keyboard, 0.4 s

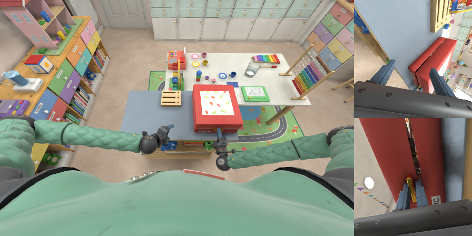R 273 819 367, 0 1 100, 0 100 -1, 13. L -46 755 329, 43 67 60, 39 -74 55, 80. Base. Head 0 60. Camera 1653, 0 87 49, 100 0 0

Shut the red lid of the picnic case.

R> d1 f5 i1 x2
